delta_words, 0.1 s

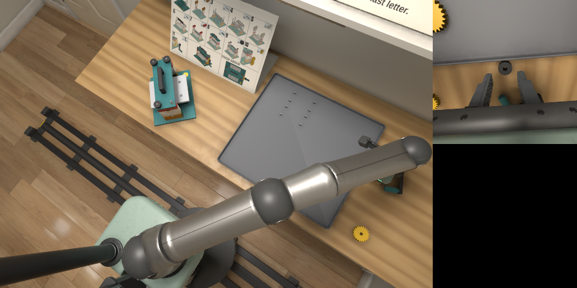R 373 895 167, 0 100 0, 56 0 83, 38. Base. Camera 958, -13 95 29, 99 14 0

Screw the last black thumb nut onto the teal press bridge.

R down 3 B500500500
